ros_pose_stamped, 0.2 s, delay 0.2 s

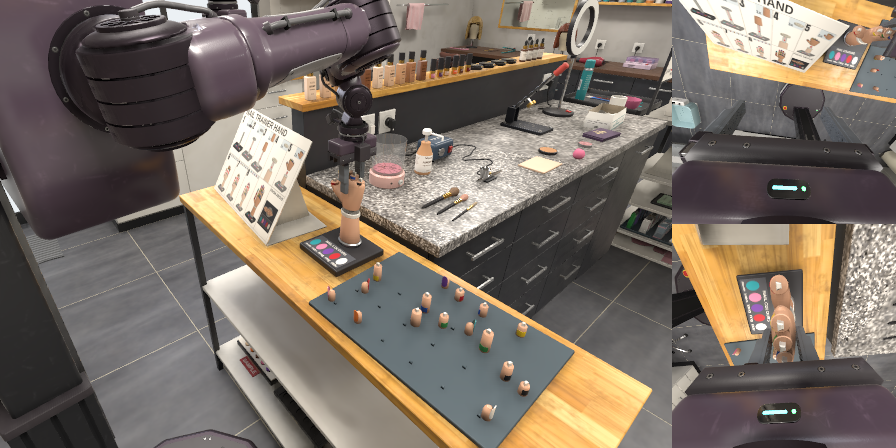R 577 -21 1026, 0 0 -100, 99 -12 0, 33. L 443 246 1278, 0 0 -100, 0 -100 0, 110. Base. Camera -78 -618 1437, 61 61 -51, 71 -71 1
right_pose: {position: {x: 0.5768, y: -0.0206, z: 1.0257}, orientation: {x: 0.748, y: 0.664, z: -0.001, w: 0.000}}
right_gripper: {position: 0.0334}
left_pose: {position: {x: 0.4427, y: 0.2458, z: 1.2778}, orientation: {x: 1.000, y: 0.000, z: -0.001, w: 0.000}}
left_gripper: {position: 0.1100}
base: {forward: 0.0000, left: 0.0000, turn_left: 0.000}

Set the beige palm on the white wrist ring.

right_pose: {position: {x: 0.5768, y: -0.0205, z: 1.0145}, orientation: {x: 0.748, y: 0.664, z: -0.001, w: 0.000}}
right_gripper: {position: 0.0001}
left_pose: {position: {x: 0.4425, y: 0.2460, z: 1.2778}, orientation: {x: 1.000, y: 0.000, z: -0.001, w: 0.000}}
